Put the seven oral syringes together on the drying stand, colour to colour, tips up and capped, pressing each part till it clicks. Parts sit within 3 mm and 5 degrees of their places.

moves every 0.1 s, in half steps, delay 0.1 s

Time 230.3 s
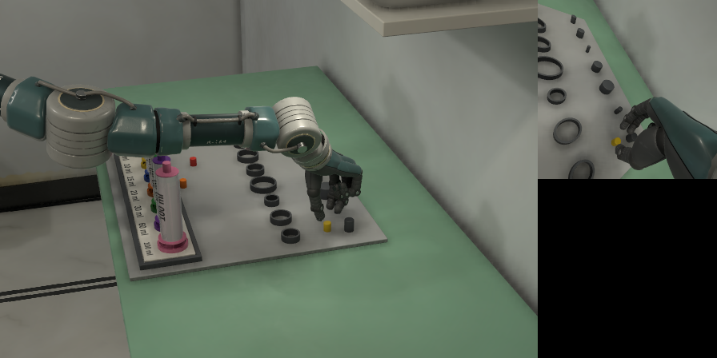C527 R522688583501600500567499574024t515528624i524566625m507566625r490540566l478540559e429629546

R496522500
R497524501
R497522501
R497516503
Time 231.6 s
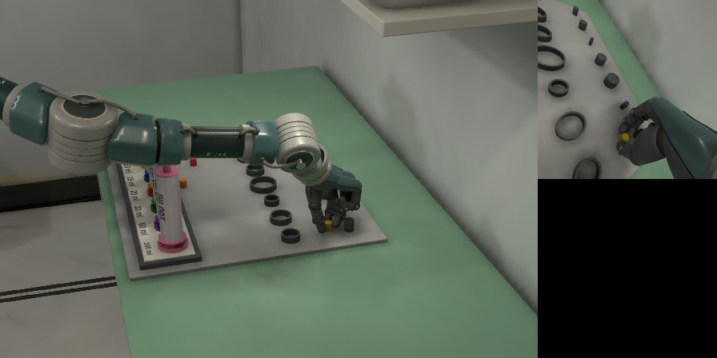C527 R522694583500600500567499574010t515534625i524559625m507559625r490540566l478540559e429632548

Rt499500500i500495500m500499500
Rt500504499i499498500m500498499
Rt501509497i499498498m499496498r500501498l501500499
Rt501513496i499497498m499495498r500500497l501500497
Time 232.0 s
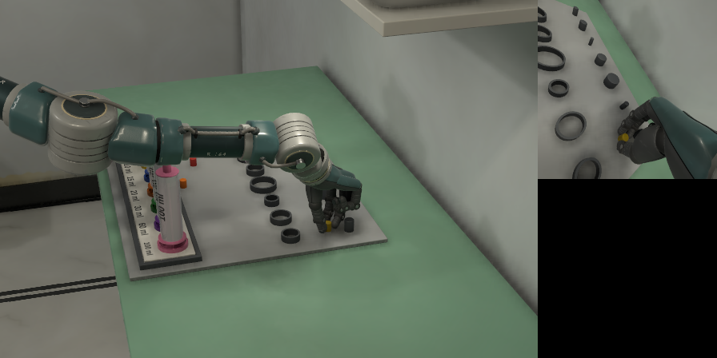C527 R522694583501600500567499574007t515534625i524556626m507558626r490540566l478540559e429632548

Rt501509497m500496498r500500497
Rt501509498i499495499m500495498r500500497l501500497
Rr500500497
Rr500500497l500500498
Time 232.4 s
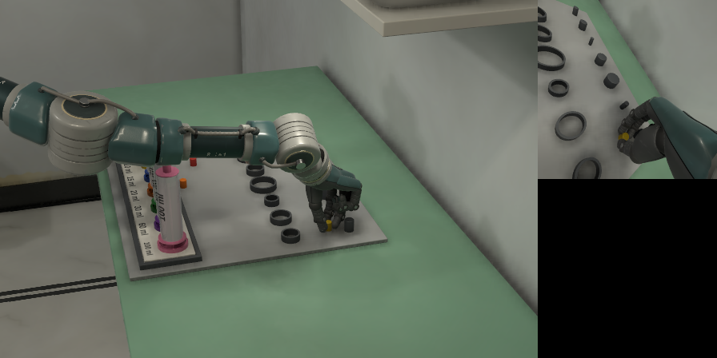C527 R522694583501600500567499574006t515536625i524557626m506557625r490540562l479540556e429632548

hold
R495488502r500500497l500500498
R494470504500502500500e499482491
R481450514498504499500r500501498l500501498e493468471
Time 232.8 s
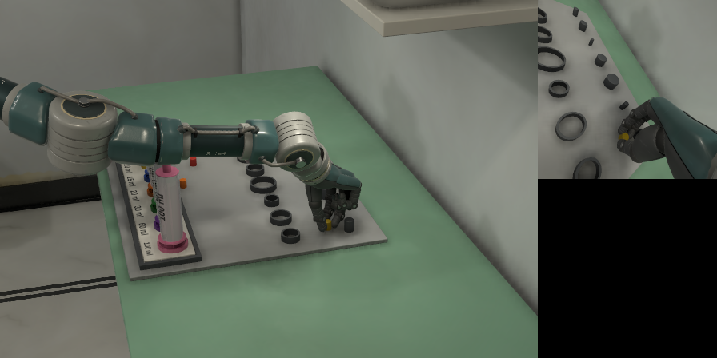C527 R522693583501600500567499574006t515536625i524556626m506557626r490540559l479540554e428632548

R459436530498506499500
R437436549500506500500
R424446559t501510497i499495498r500501499l500501499
R418458565500504500500t501511496i499494498m500494498
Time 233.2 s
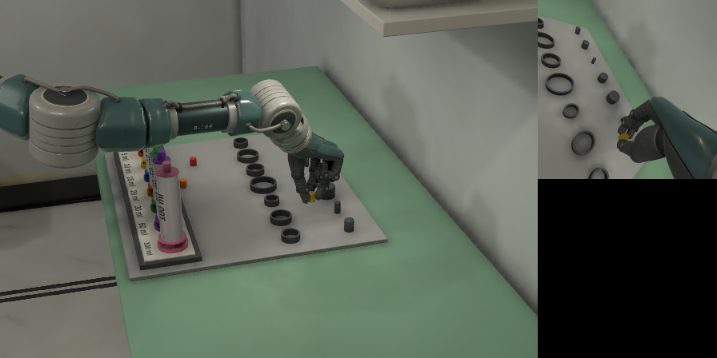C527 R514681590501600500570499571006t515536625i524556626m506557626r490541558l478541552e425624538

R414466568500506500500t501512495m500494497
R413472571501506503500t501512496r499501499e486472477
R413476571501506503500
R413478571499506502500
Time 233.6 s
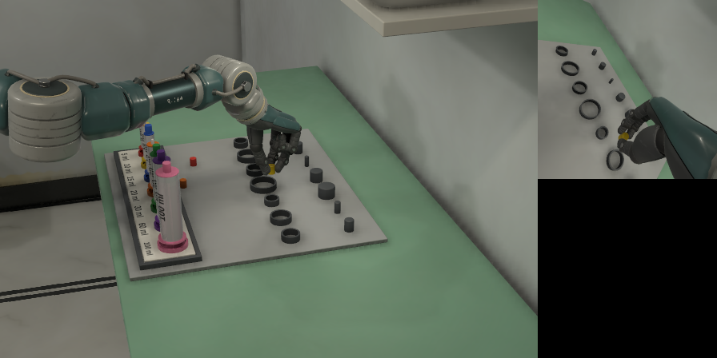C527 R497675604501600500573499569005t516537624i524556626m506557625r490542557l478541551e420619531

R411480570500506500500
R411482570502506501500
R412482569502506501500
R413484571499506502500
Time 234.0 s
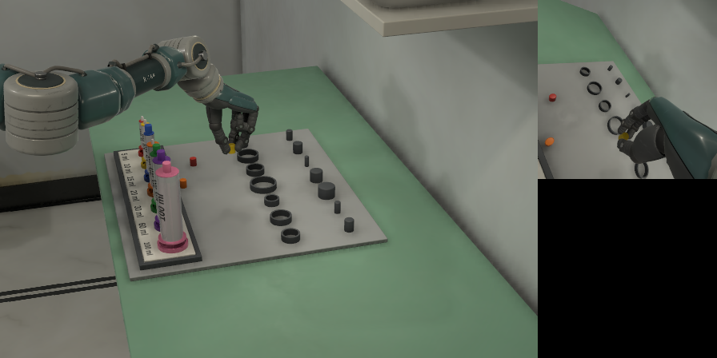C527 R479671618501600500576499565005t515537624i524556626m506557625r490542556l478542551e420616530

R413484571499506502500e521490527
R413484571500506500500i498493497r500501499
R412484569500504500500
R414482568500504500500
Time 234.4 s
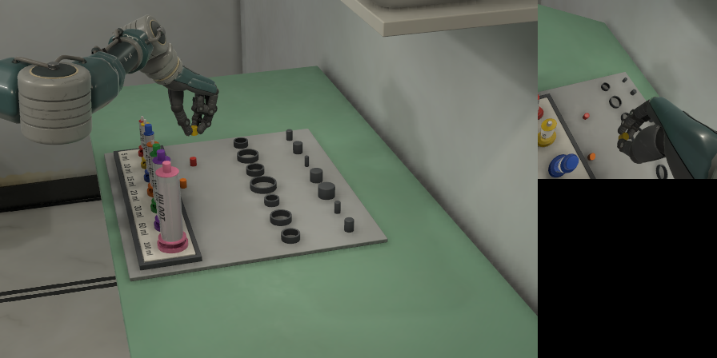C527 R462668632501600500578499562005t515537624i524556625m506557625r490542556l478542551e424615535

R419484565
R432488556
R450492540
R469494521t501510497i499495498m500496498
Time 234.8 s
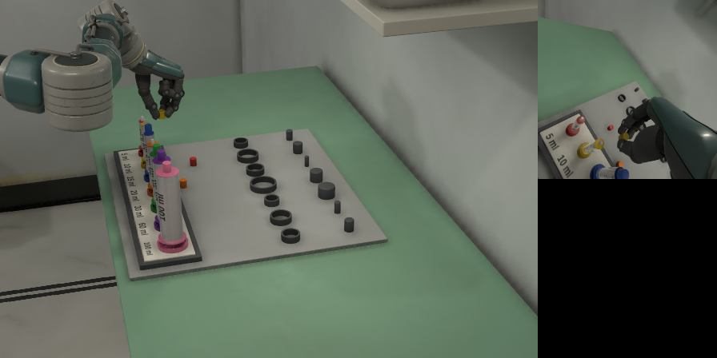C527 R447665644501600500579499561005t515536625i524556625m506557625r490543556l478542551e430615545

R484496511t500508498m500496499
hold
hold
Rt501509497i499496499
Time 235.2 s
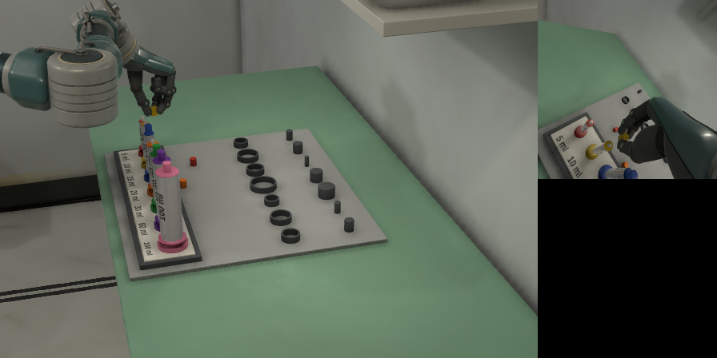C527 R444664646501600500579499561005t515536625i524556625m507557626r490543556l478542551e431615548

hold
hold
hold
hold
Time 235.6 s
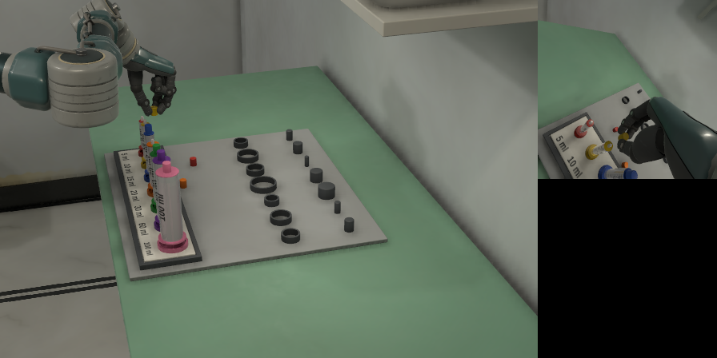C527 R445664646501600500579499561005t515536624i524556626m507557626r490543556l478542551e431615548

R499502502t501509497i498494498
hold
Rt501510497
hold
Rt502510497m499495498
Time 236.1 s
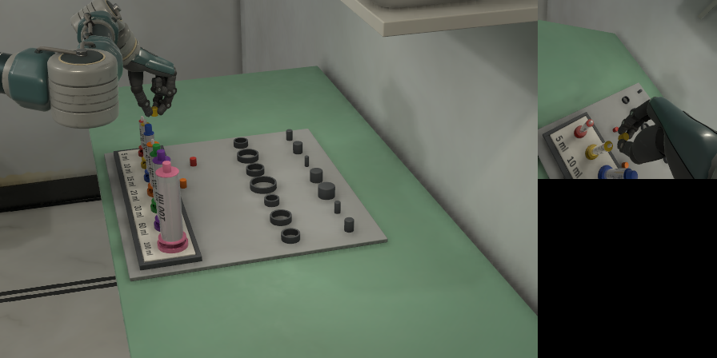C527 R445665646501600500579499561005t515536624i524556626m507557626r490543556l478542551e431615548

R497500503
R491500501
R485500500
R480500500t501509497i499495498m500497498e499498497
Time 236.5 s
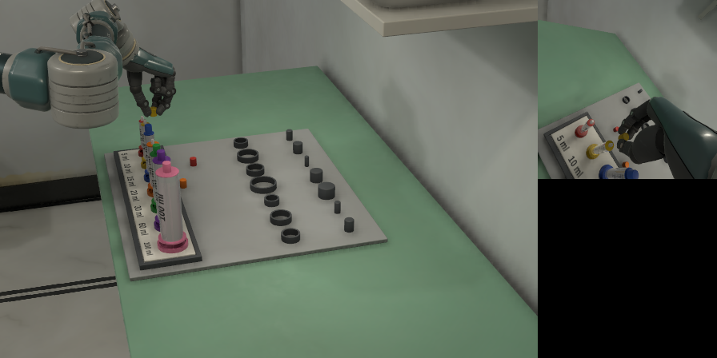C527 R444665646501600500579499561005t516536624i524556626m506556626r490543556l478542551e431615548

R478502501e500498500
R480504500e499500502
R487508501e500500496
R495508502e500502496
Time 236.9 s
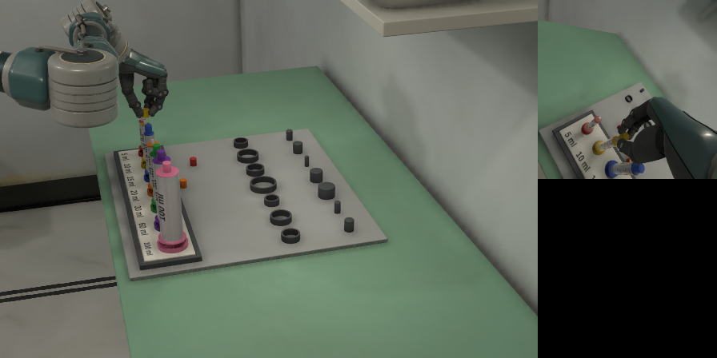C527 R440665646501600500579499561005t516537624i524556625m506556625r490543556l478542551e431615548

R497512501
R497514501t500508498
R497512501
R497508503
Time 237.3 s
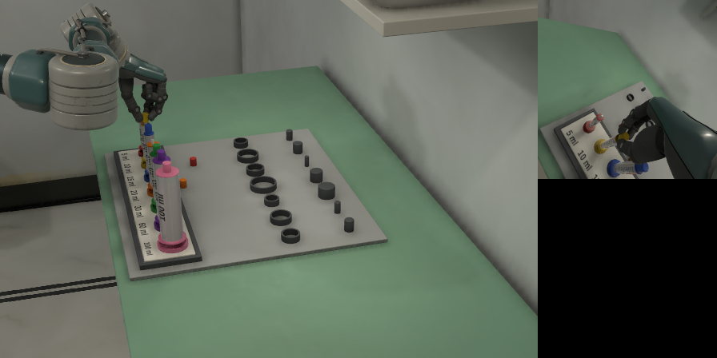C527 R440668645501600500579499561005t516536624i524556625m506556625r490543556l478542551e431616548

hold
hold
hold
R499500502t500504499i499497499m500498499
Rt501500500i500499500m500499500
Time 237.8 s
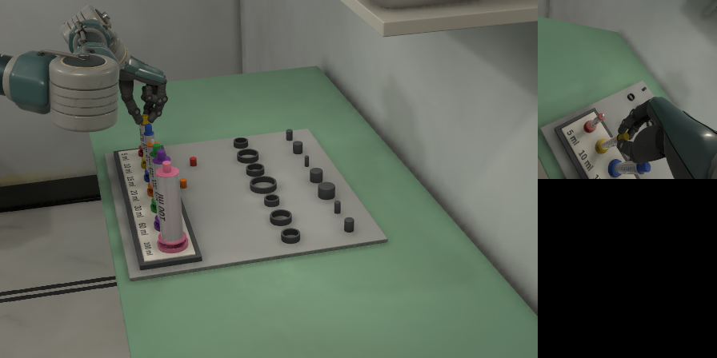C527 R440669646501600500579499561005t515536625i524556625m506556625r490543556l478542551e431616548

R499502502t500499500i500501500m500501500
Rt500499500i500502500m500502500
Rt500498500i500503500m500503500
R497496501t500498500i500503500m500503500
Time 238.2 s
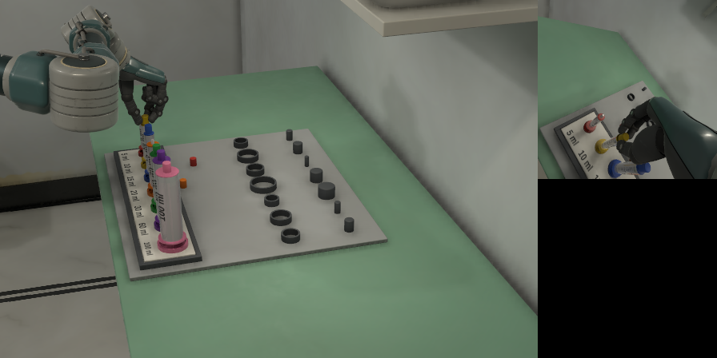C527 R440669646501600500579499561008t516534625i524557625m506557625r490543556l478542551e431617548

R496480500504500495500t500493500i500508500m500507500r500499504l500499502
R494466498508500491500l501498505
R487468486510500487500t500496499r500497504l500499504
R481482472510500487500r500499505
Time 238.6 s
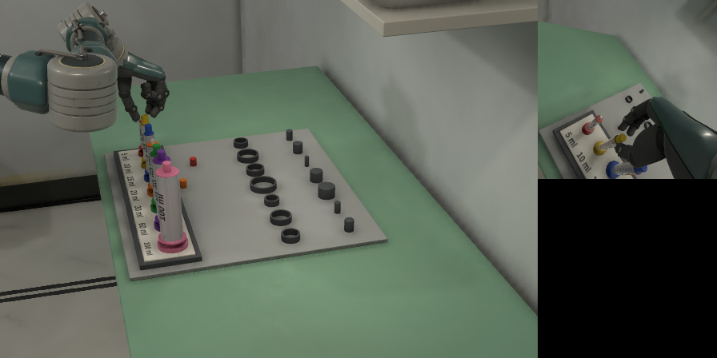C527 R440665645504600503579495561021t515529625i524565625m506564625r490542559l478540553e431616547

R484496476506500492500r500499505l500500502
R491504485r500500504
R497510497l501500502
R497514501500500500500r500500501
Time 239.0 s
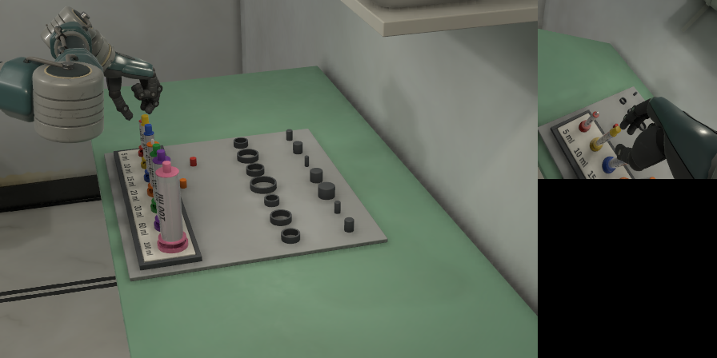C527 R438663641510599507579488561023t516528624i524566626m506565625r490540565l478540557e427617540

R497520501r500500501l500500502
R496526500
R496530498
R496538498l501499501
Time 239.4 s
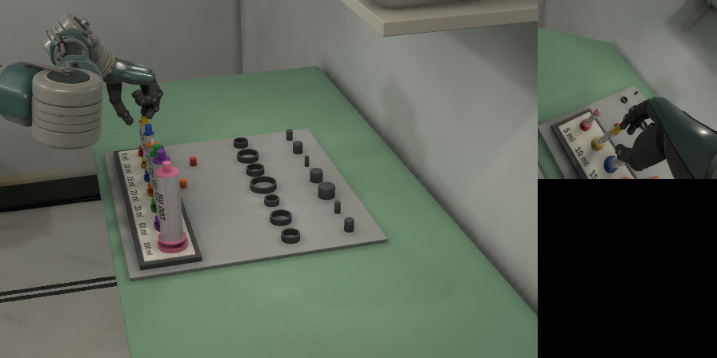C527 R438666641511599508578486560023t516528624i524566625m506565625r490540566l478540559e427619540

R496538498i500500501
hold
hold
R497518497e503490503
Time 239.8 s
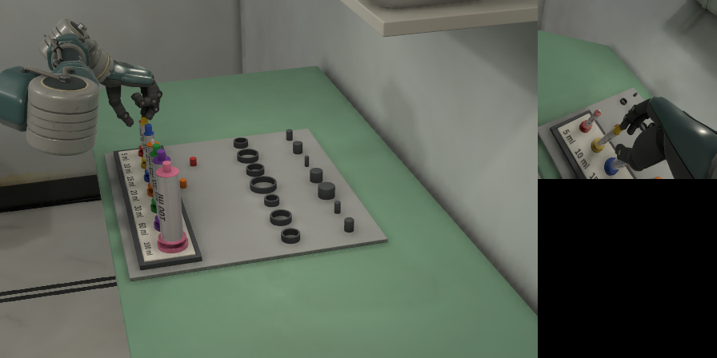C527 R438666641513599511578483560023t516528624i524565624m506565625r490540566l479539560e426621539

R497498497490500509500i500501502
R500474500489500510500
R504456502491500507500
R517466507493500506500
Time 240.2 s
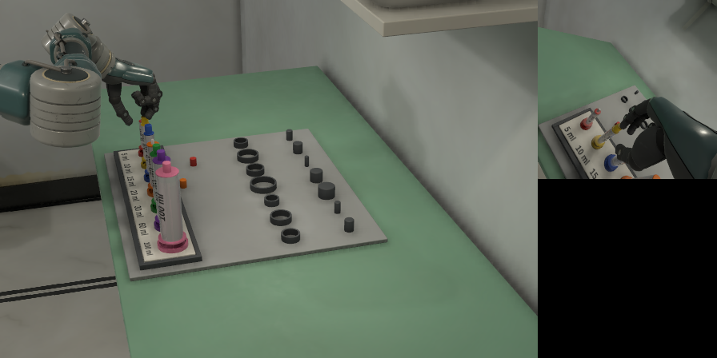C527 R438665640509599507579489561024t516528624i524567626m506565625r490540566l479539560e427617540

R535498511495500507500
R556536517495500507500i500500499
R566560520496500505500
R568574525497500503500e511532529
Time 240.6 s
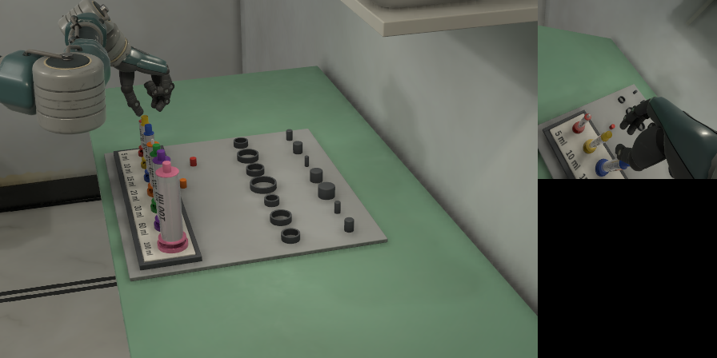C527 R444663642504600503579495561023t516528624i524566626m506565625r490540566l479539560e428615542

R566576529497500503500
R556574537497500503500
R541570542
R522558534499500502500
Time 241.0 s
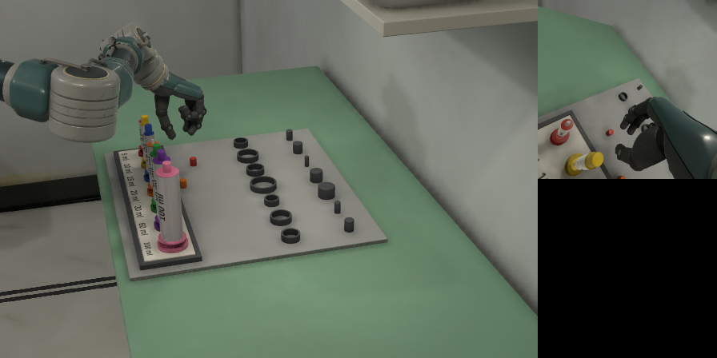C527 R458679647501600500579499561023t516528624i524566625m506565625r490540566l479539560e431621549

R509542519500500500500
R501522507
hold
hold
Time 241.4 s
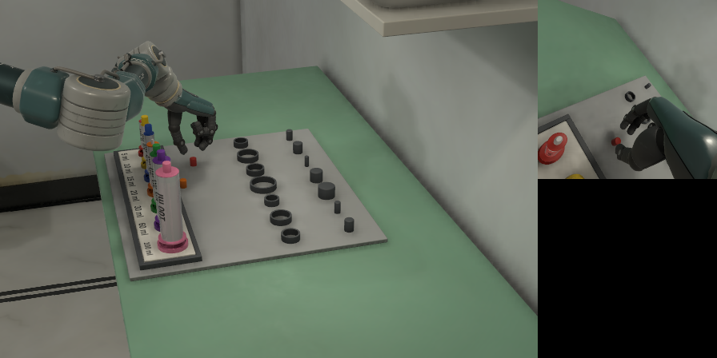C527 R461688651500600500579500561023t516528624i524566625m506565625r490540566l479539560e432627554

hold
R499506502
R498512499
R498520499e499506502
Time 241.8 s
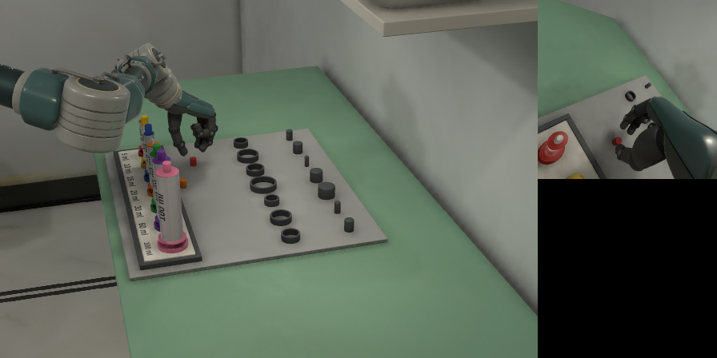C527 R461689651501600500579500561023t516528624i524566625m506565625r490540566l479539560e432628554

R497524501e499508502
R497524503
R497518501
R499510502
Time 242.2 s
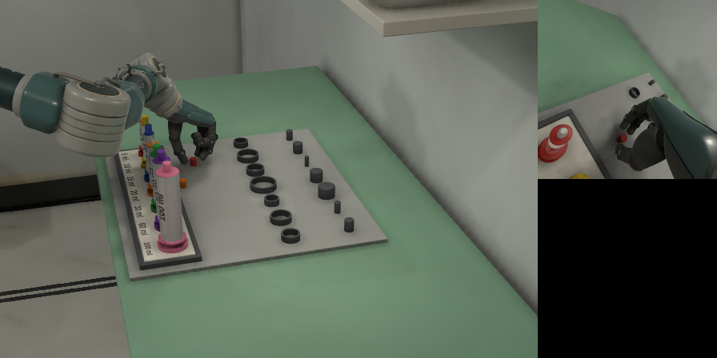C527 R461693651500600500579500561023t516528624i524566625m506565625r490540566l479539560e432629555

hold
hold
Rt499501500i500498500m501497500
Rt499504500i500496500m501495500
Ri500496500m500495500
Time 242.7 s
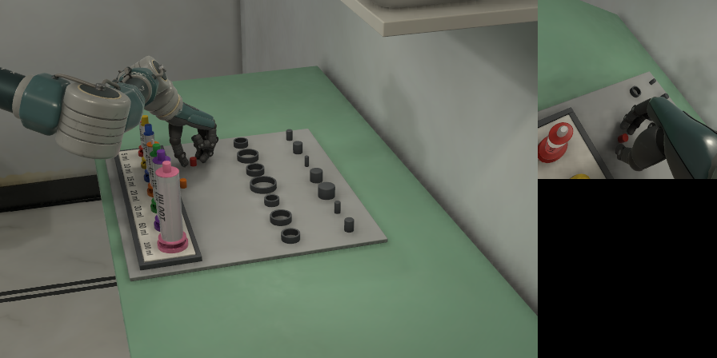C527 R461694651501600500579500561023t515528624i524566625m506565625r490540566l479539560e432630555

Rt500503500i500496500m500495500
Rt500503500i500496500m500495500
Rt500503500i500496500m500495500
Rt500503500i500495500m500495500
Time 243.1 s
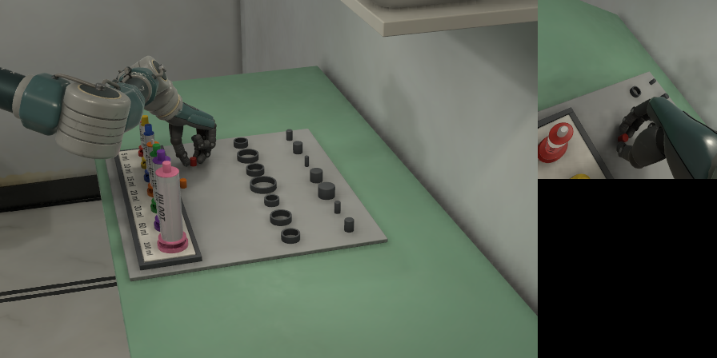C527 R461694651501600500579500561013t515532624i524561625m507558625r490540566l479539560e432630555

Rt500499500i500495500m500499500
Ri500495500
R497500501i500495500
Rt500502500i500499500m500498499
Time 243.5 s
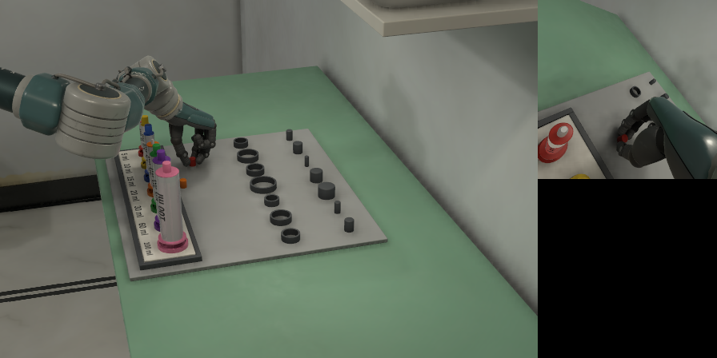C527 R461694651501600500579500561009t515532624i524555626m507556626r490540566l479539560e432630555

Rt501507499i499499499m500496499r500500499l500500499
Rt501508498m499496498r500500497l500500497
Rt501508498i499498499l501500497
Ri499496499m500496498r500500497
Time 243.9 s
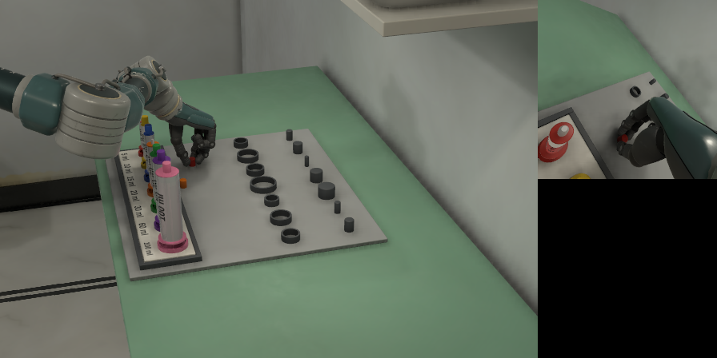C527 R461694651501600500579500561007t515533624i524555625m506555625r490540565l479539559e432630555

Rt500507498i499495498r500500497l501501497
hold
R497496501t500508498r500500497l500500498
R497484503r500501497l500500498
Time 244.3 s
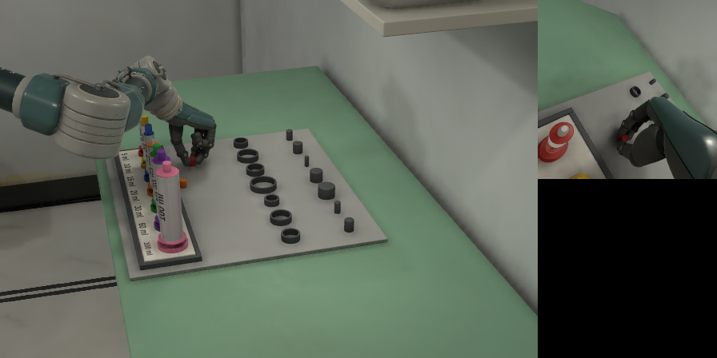C527 R461694651501600500579500561006t515533624i523554625m507555625r490540561l479540555e432630555

R491466505t501509498m499495498l500500498
R477448512r500501498l500501498
R462436518t501509497r500501498
R446432525l500501499e512466518
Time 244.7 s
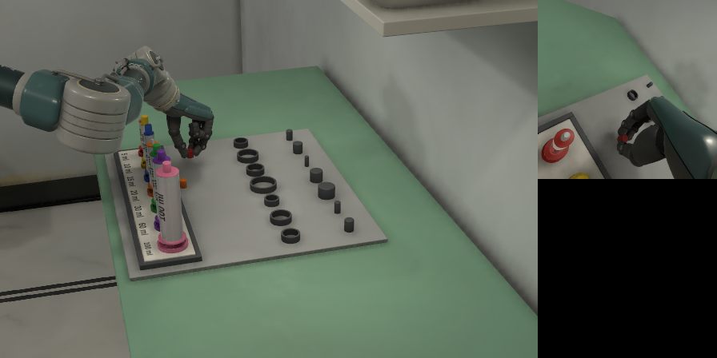C527 R460688652501600500579499561006t515533624i523554625m506554625r490541558l479540553e432628555

R440430528t501510497r500501499l500501499e514462523
R438436528r499501499e513466525
R443446526t501511497i499495499m500495498e511470529
R457460519r500501499e508482523
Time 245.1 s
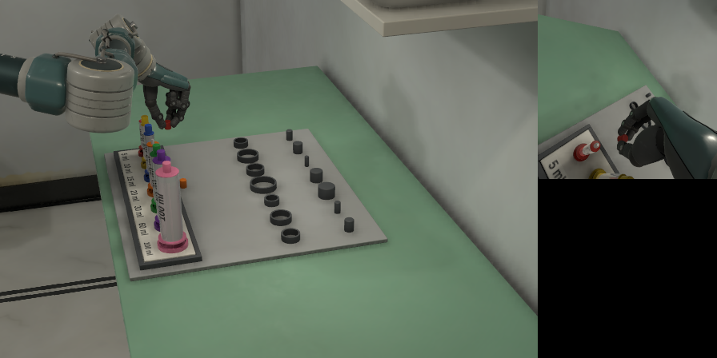C527 R449674657501600500579499561005t515534624i523554625m506554625r490542557l478541551e435621559

R472474514t501510497i499494498m500494497r500501499e505486518
R484488506e502496512
R491494505
hold
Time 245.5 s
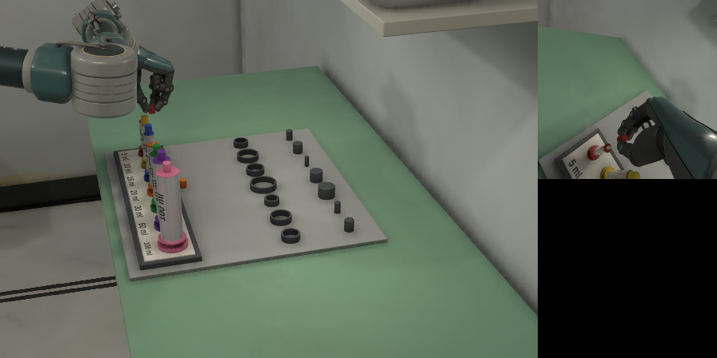C527 R442668660501600500579499561005t515534624i524554625m507554625r490543556l478541551e436618562

R499500502
hold
hold
R493500501
R487500499
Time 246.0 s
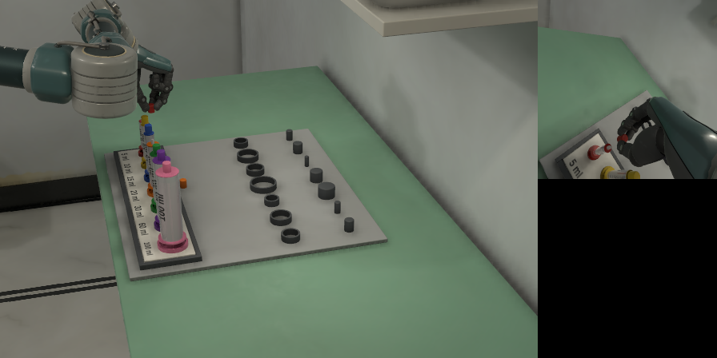C527 R442668660500600500579500561005t515534624i524554625m507554625r490543556l478541551e436618562

R481502498
R479504498
R481504498
R487506501
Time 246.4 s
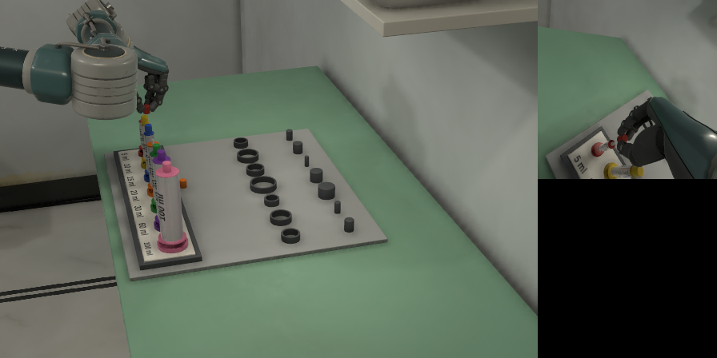C527 R439669659501600500579499561005t515534624i524554625m507554625r490543556l478541551e436618562

R493510501
R497514503
R499514502
R499512502
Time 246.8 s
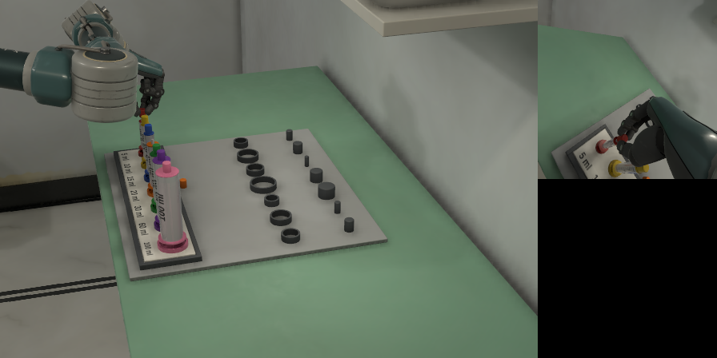C527 R438671659500600500579500561005t515534624i524554625m507554625r490543556l478541551e436620563

hold
hold
hold
R499502502t500505499i499498499m499497499
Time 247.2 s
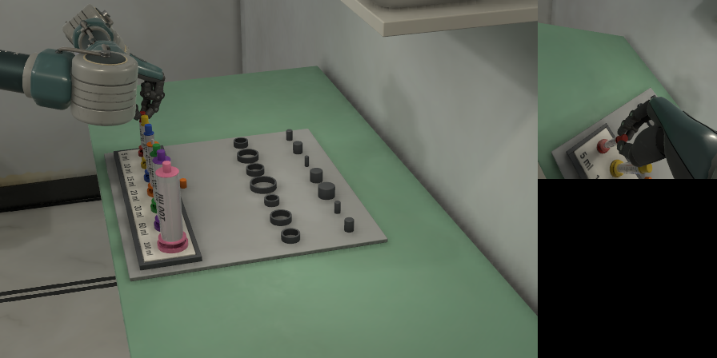C527 R438672659500600500579500561005t515534624i524554625m507554625r490543556l478541551e436621563

Rt500501500i500499500m500499500
Rt500499500i500501500m500501500
R497502501t500499500i500502500m500502500
Rt500498500i500503500m500503500
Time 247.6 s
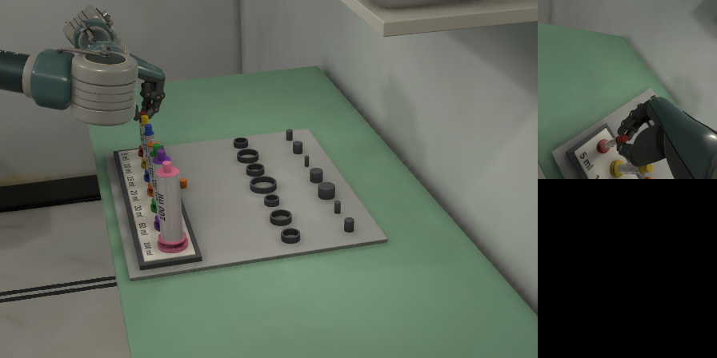C527 R438672659500600500579500561008t515532624i524554626m507555626r490543556l478541551e436621562

R497498501t500498500i500503500m500503500
R497484501504500495500t500493500i500510500m500510500r500500503l500500502
R494470498507500488500t500495500r500499504l500499503
R485472485511500485500t500498500r500498507l501497504e493490475
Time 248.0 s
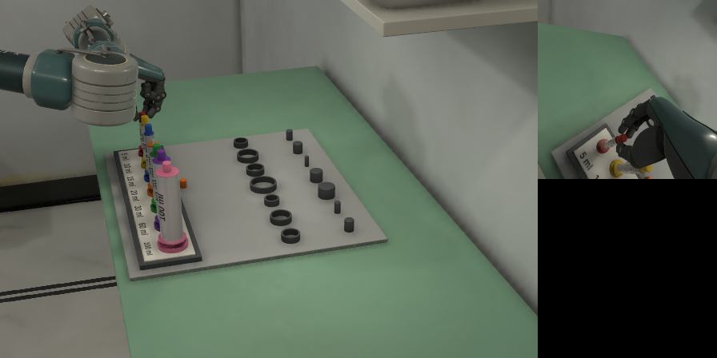C527 R438671659501600501579498561016t515529624i524559625m507560625r490543556l478541551e436621562

R480482472510500487500t500501500m500502500l501498505
R481494472506500492500r500501503l500500503
R489502484r500500502l500500503
R494510498r500500502
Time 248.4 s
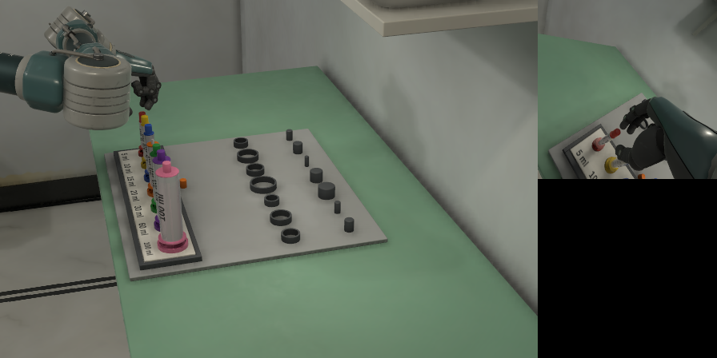C527 R435667654510599507579487561024t515527624i524566625m507566625r490541563l478539557e434620556

R497516503r500499503
R497522501r500499501l501500501
R497526501r500499501
R496532498
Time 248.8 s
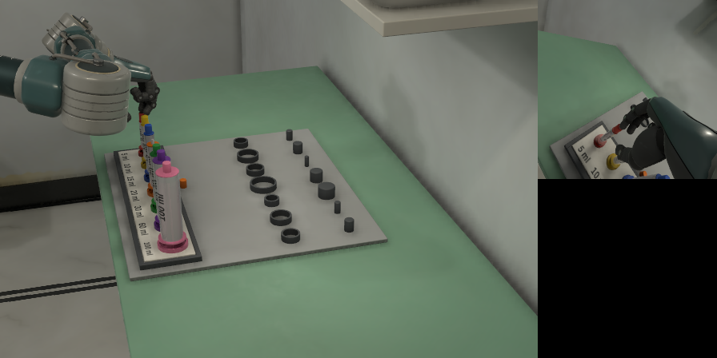C527 R435670654511599508578487561024t515527624i524566625m507566625r490541566l479539559e434622555

R497540497
R497540497
hold
hold
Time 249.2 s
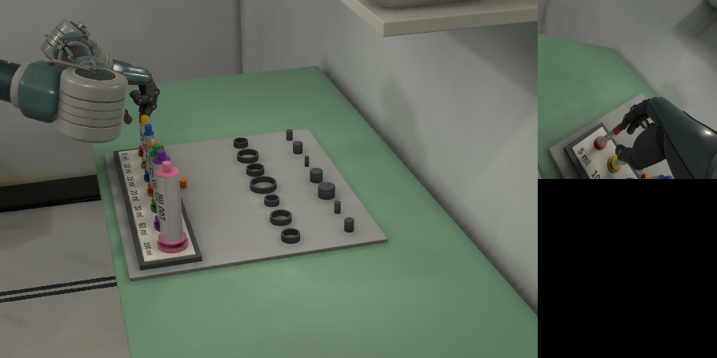C527 R435671654513599510578483560024t515527624i524566624m507566625r490540566l479539559e433624554

R497526497491490507500i499499502
R497516497491480507500
R497502497489474506500e498466480
R497486497489470506500
